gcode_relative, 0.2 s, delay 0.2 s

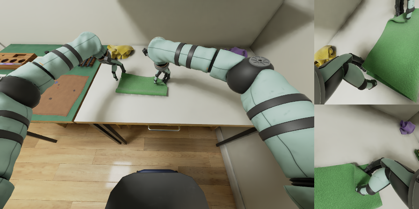R 634 -12 806, -14 34 -93, 51 -78 -37, 43, tips 13 11 104, 18 67 105, 3 67 106. L 670 213 802, -35 0 -94, -82 48 30, 37, tips 13 -15 104, 18 -65 106, 3 -64 105. Base. Head 0 41. Camera 220 1 1223, 53 0 -85, 0 -100 0

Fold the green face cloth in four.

T1 G91 G1 X4.2 Y-8.6 Z5.9 A0.0 B0.0 C0.0 S43.1
T2 G91 G1 X3.3 Y5.3 Z6.8 A0.0 B0.0 C0.0 S36.3
T2 M100 (index) 0.0 0.7 1.0
